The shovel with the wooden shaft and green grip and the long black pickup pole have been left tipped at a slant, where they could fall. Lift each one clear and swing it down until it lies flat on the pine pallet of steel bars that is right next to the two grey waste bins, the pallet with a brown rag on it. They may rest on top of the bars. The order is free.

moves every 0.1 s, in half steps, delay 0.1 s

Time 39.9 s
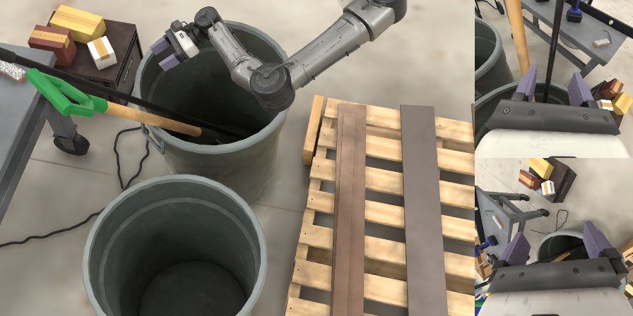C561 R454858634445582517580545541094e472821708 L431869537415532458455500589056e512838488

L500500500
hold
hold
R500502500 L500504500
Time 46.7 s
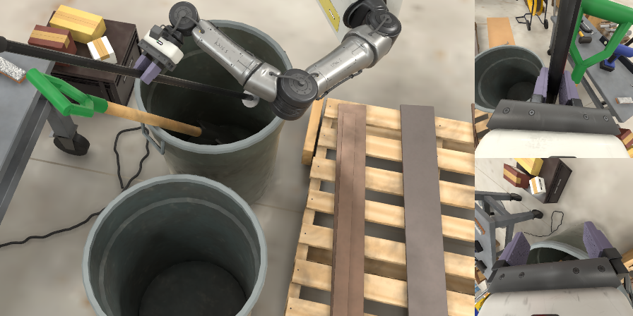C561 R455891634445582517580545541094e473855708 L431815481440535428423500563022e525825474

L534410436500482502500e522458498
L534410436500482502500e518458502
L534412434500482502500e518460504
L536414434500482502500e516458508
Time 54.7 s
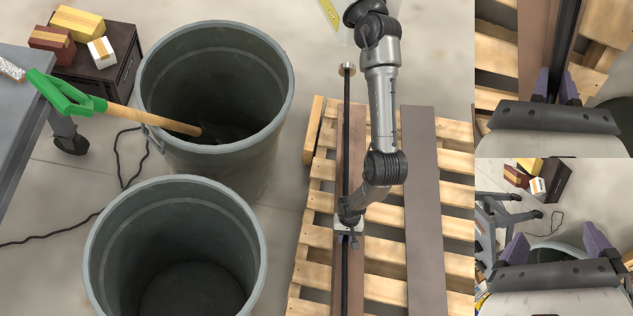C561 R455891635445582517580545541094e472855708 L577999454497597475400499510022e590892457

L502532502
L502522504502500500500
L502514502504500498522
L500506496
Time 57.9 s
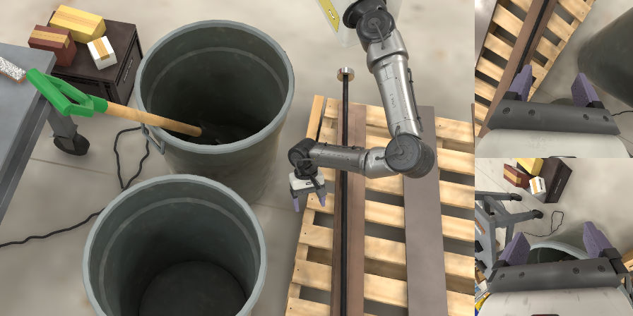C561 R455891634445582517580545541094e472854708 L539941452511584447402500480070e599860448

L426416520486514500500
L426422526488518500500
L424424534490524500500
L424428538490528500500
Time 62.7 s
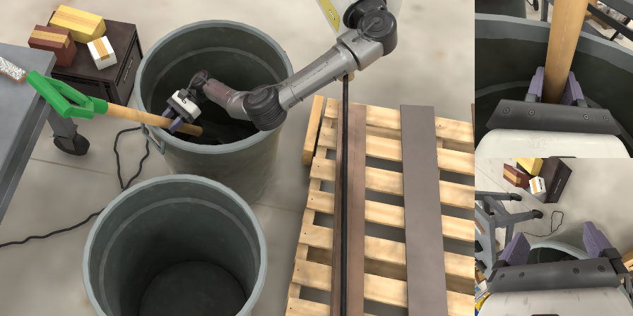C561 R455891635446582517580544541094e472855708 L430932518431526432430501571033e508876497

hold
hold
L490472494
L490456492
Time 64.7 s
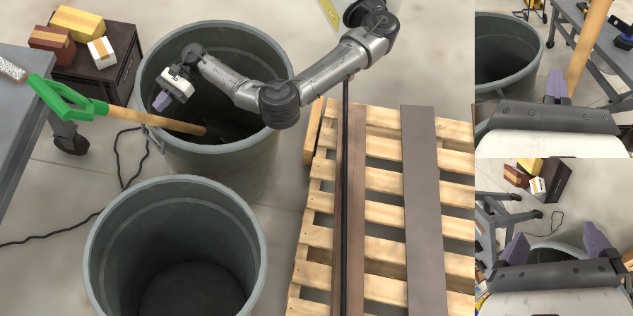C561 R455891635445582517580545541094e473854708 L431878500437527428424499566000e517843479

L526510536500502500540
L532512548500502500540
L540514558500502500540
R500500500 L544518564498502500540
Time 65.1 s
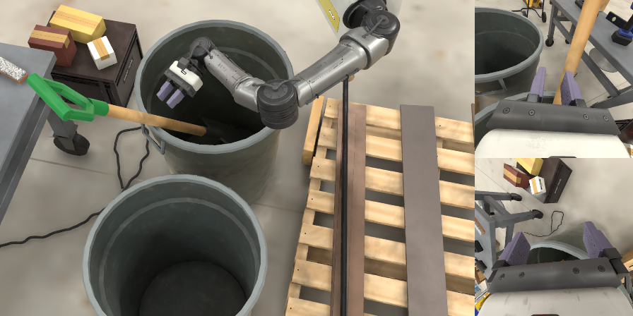C561 R455891634445582517580545541094e472854708 L437881509436527428425499566034e515845480

L546526568498502500532
L548534574
L538550568500502500500
L522568558498504500500
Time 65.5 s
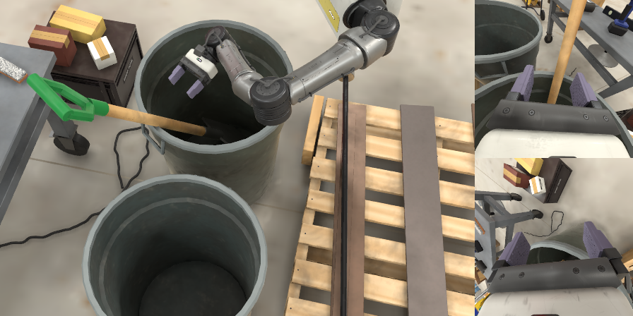C561 R455891634445582517580545541094e472854708 L448889526434527429427499568070e510851487

L504576540498504500500e478544538
L488578522e484542532
L480570508500502500500
L480562502500504500500
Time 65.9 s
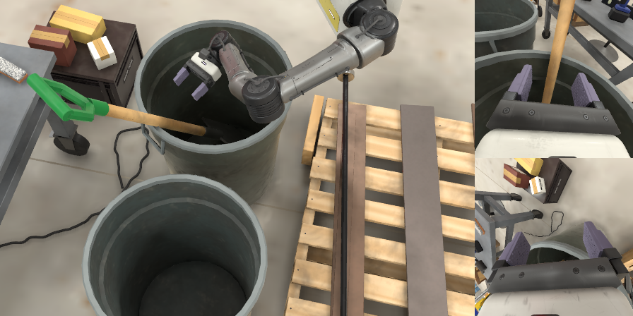C561 R455891634445582517580545541094e472854708 L447904532433526430428500569070e506859493

L484550500
L486538498500502500500
L492524500
hold
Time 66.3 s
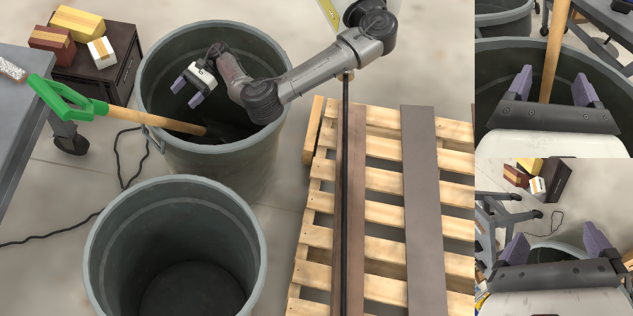C561 R455891634445582517580545541094e472854708 L444914531432526431429500571070e506865496

hold
hold
L492522488500502500488
L482546478500502498500
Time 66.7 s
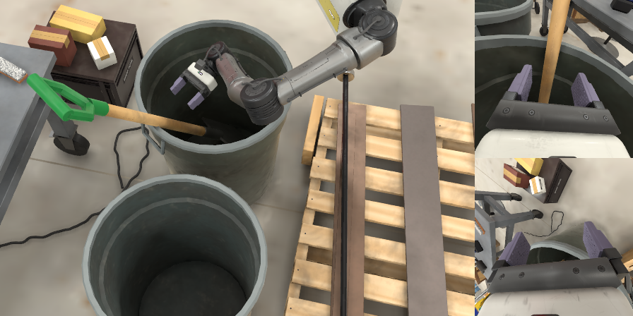C561 R455891634445582517580545541094e472854708 L443914531431526432430500571070e506866497

L474560468502502498500
L468562464502502498500
L466554460502502498500
L466540464
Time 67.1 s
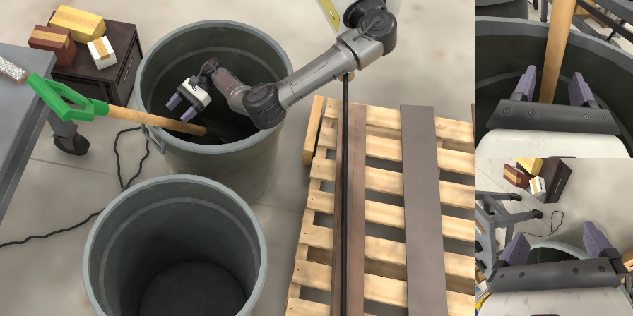C561 R455891634445582517580545541094e472854708 L437927524431527433430500572058e507872496

L470528470
L478516480
L488508490
hold
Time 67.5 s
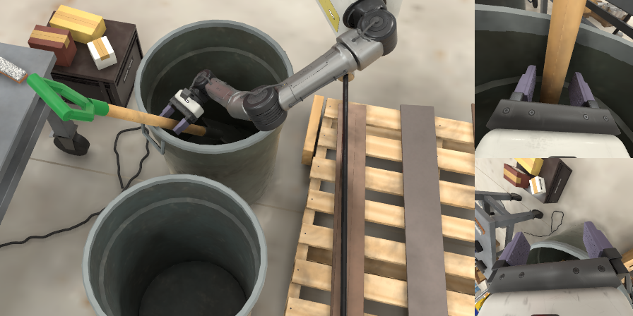C561 R455891634445582517580545541094e472854708 L431933518431528433431500572058e508875497

hold
L502500500500500500460
L500500500500500500460e498492500
L500500500500500500460
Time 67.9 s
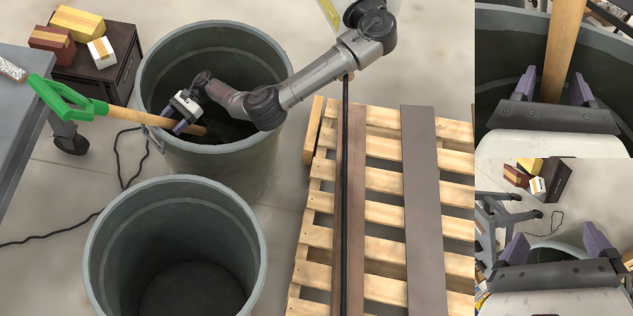C561 R455891634445582517580545541094e472854708 L431933518431528433431500572058e508876497

hold
hold
L500500500500500500460
L500500500500500500460
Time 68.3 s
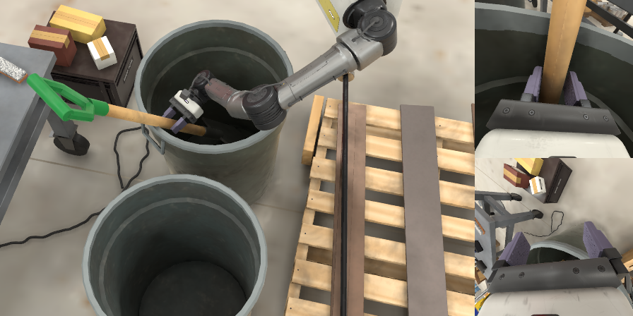C561 R455891634445582517580545541094e472855708 L431933518431528433431500572036e508875497

hold
hold
hold
hold
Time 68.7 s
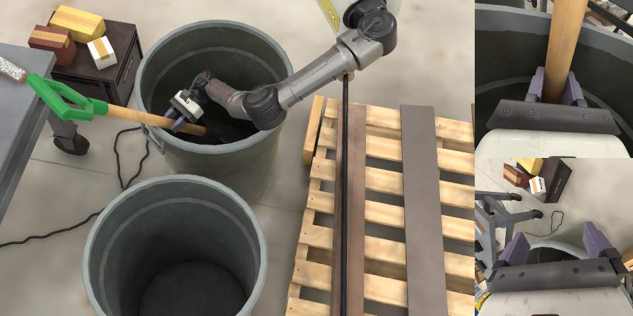C561 R455891634445582517580545541094e472855708 L431933518430528434431501573033e508875497

hold
L498484500
L500468498500500502500
L498444498
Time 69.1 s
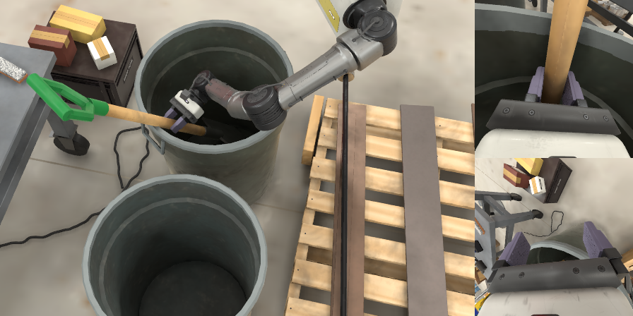C561 R455891634445582517580545541094e472855708 L432932518431528434431501572033e508874497

L494426494498498504500
L494408488
L494396484498498504500
L496390478496498506500e508434470
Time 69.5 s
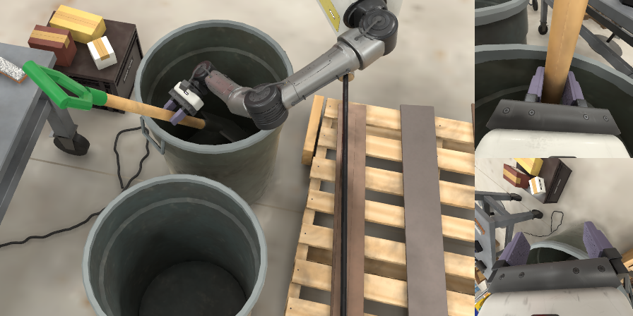C561 R455891635445582517580545541094e472854708 L432917517431528433431500572033e508867493

L498386472498496506500e510434472
L500384462500494506500e518432466
Re500500502 L498386452502492504500e524434464
L498392440504490502500e530442462
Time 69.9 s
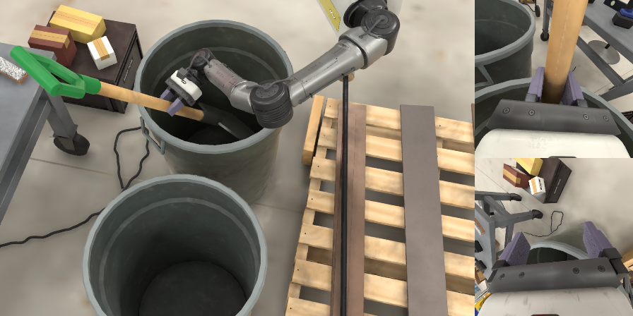C561 R455891635445582517580545541094e472854708 L433896511432528432429500571033e511853485

L498396432504490502500e534446462
L500404426506488502500e536450464
L502408424506488500500e538454466
L502410424506488500500e538456470
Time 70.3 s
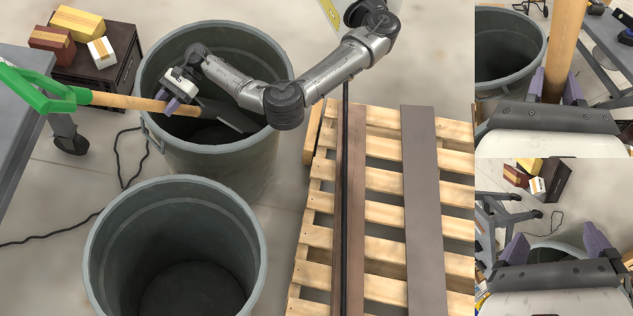C561 R455891634445582517580545541094e472854708 L434876497438534429424499565033e519841477

L502414422506490498500e538460472
L502412420506488498500e538458476
L502416418506488498500e534466480
L504414418508488500500e530468484
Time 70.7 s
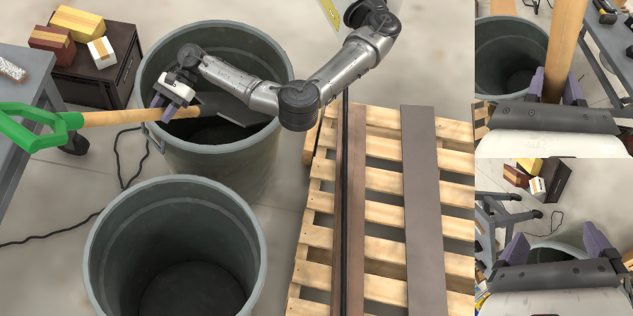C561 R455891635445582517580545541094e472854708 L435859480446542427419499559033e527832470

L504416418508486500500e524468490
L504414418506486500500e520468494
L502416420506488498500e516470498
L504414420506488498500e512470502
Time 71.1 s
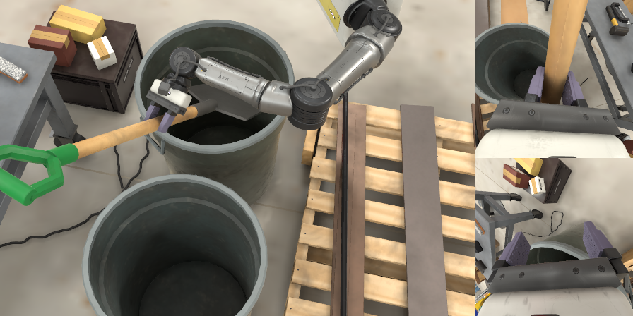C561 R455891635445582517580545541094e472854708 L436843462454550426414498552033e533826467

L506416420506488498500e506468508
L508416420506488498500e498470512
L508418424506488498500e496472516
L512428430504488500500e494476514
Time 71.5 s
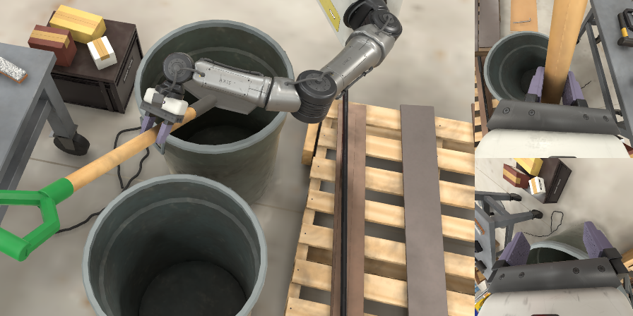C561 R455891635445582517580545541094e472855708 L438828444462557427411499545033e535820468

L514438438502490500500e496478514
L516450448502492500500e498480512
L516460460500494500500e500486508
L508472478498496500500e500490506
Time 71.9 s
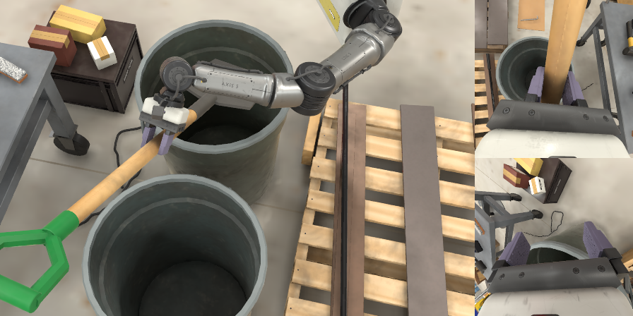C561 R455891635445582517580545541094e472855708 L443817430469563429408499539033e533815471

Le500494504
hold
hold
hold
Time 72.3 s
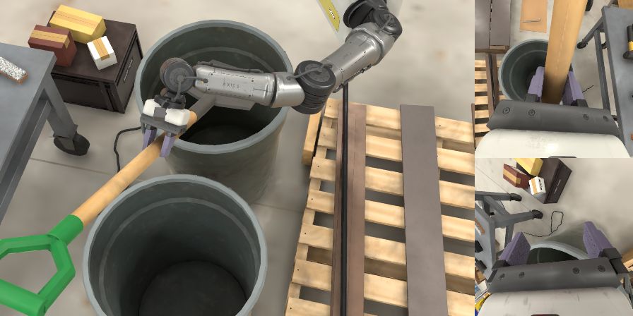C561 R455891635445582517580545541094e472854708 L443816429469561427407498538033e533815472

hold
L498488498
L494486496
hold
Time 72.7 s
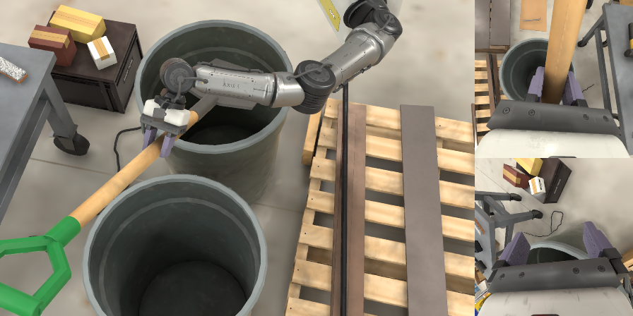C561 R455891635445582517580545541094e472854708 L443816429469563428408499539033e533815472

hold
hold
hold
L510480484502500498500
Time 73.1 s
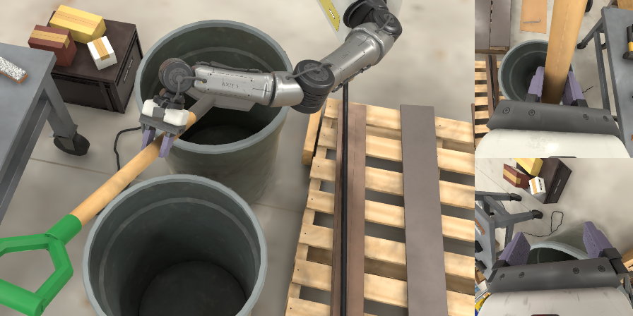C561 R455891635445582517580545541094e472854708 L442816429469561427408499538033e533815472

L524472468506498498500
L538468454506496498500
L550472448506492498500
L566478446504492500500
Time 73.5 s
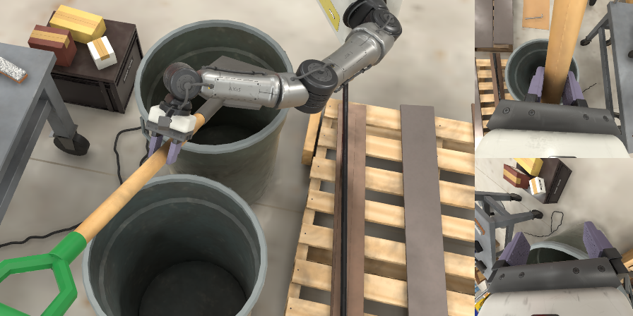C561 R455891635445582517580545541094e472854708 L449813422472566430407500538033e534814471

L578488448504494500500
L588498450504496498500e580510452
L594504454506500498500e586512452
L596510456508500496500e590516458
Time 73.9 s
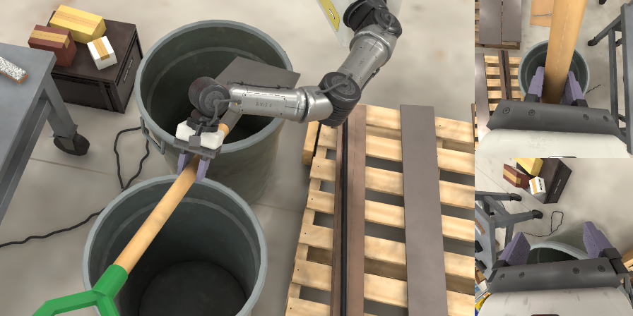C561 R455891635445582517580545541094e472854708 L467813411475569432406500535033e547815463

L596514458508500496500e586522462
L596516460508498498500e588526468
L596522462506496500500e584532470
L592530462506496500500e582536476
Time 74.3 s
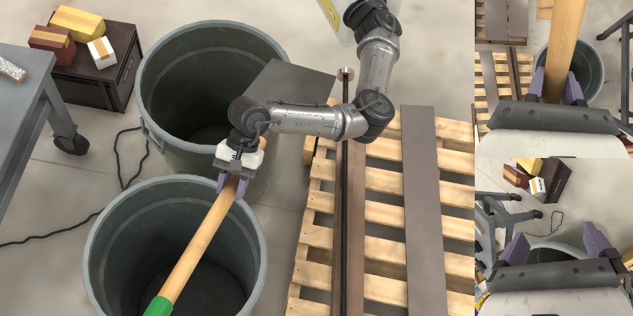C561 R455891635445582517580545541094e472854708 L488819402476574437407501536033e566820454

L590536464506498498500e584538482
L586546470506500498500e578542484
L578556474506500498500e578546490
L570566478e574546494
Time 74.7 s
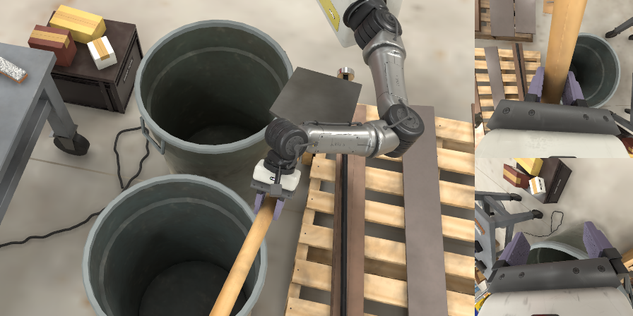C561 R455891635445582517580545541094e472854708 L508830395477576439406500535033e585830449

L564574482504498498500
L556580488
L550586490504500498500
L546586492
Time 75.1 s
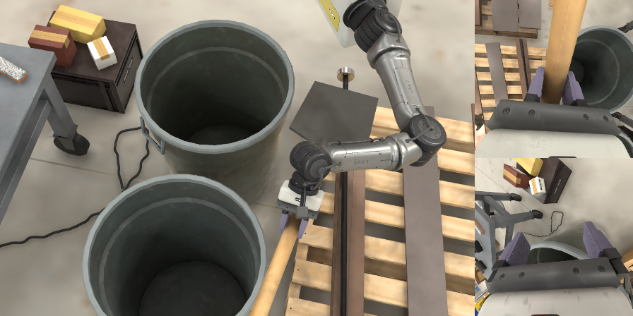C561 R455891635445582517580545541094e472854708 L522849392478577440406500534033e601840448

L542588494
L540588496
L540588496
L540588496504500500500
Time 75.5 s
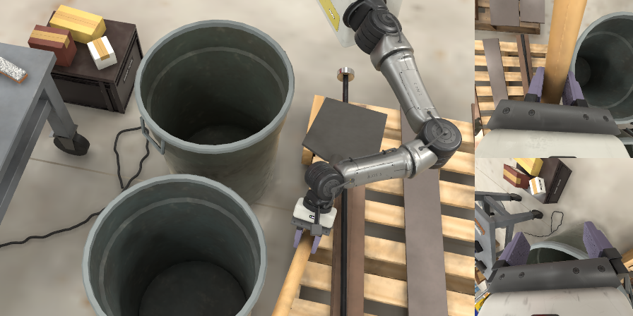C561 R455891635445582517580545541094e472854708 L531872391478577440406500535033e613849451

L538588496
L538588496e528520514
L540588496502500498500e526516510
L540588496e522512510
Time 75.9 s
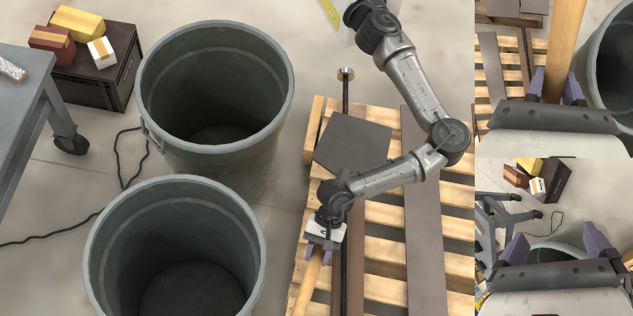C561 R455891635445582517580545541094e472854708 L540897390478578441406500535033e623854454

L540590496e518508508
L540588498504500498500e512508506
L540588500e504506502
L542588500504498498500
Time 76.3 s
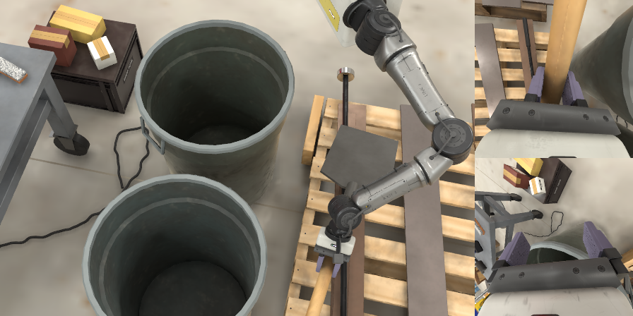C561 R455891635445582517580545541094e472855708 L548916390478578442406500535033e626855455

L544588504
L548584510504498498500e496490496
L552582516506498496500e490486494
L558580522508496496500e490490494
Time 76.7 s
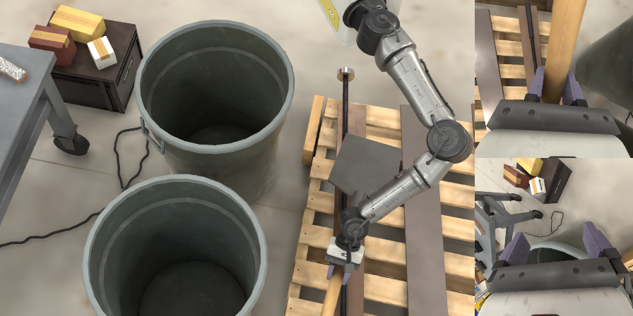C561 R455891635445582517580545541094e472854708 L558938393479579442406499533033e624854455

L560576530508496496500e492496494
L564570540510494496500e490500494
L568566546512494496500
L570560552512492496500
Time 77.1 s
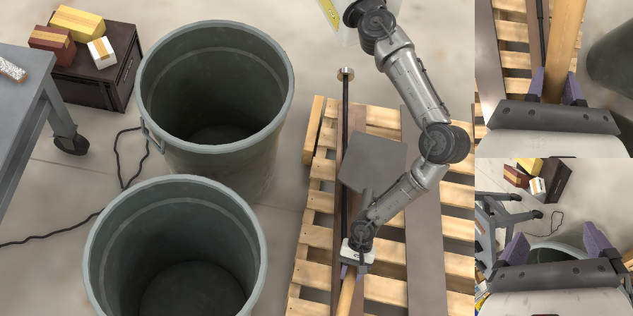C561 R455891635445582517580545541094e472854708 L570956400482582446404499530033e620854453

L572558556512492496500
L572556558514492496500
L572554560516492496500
L570554560514492496500
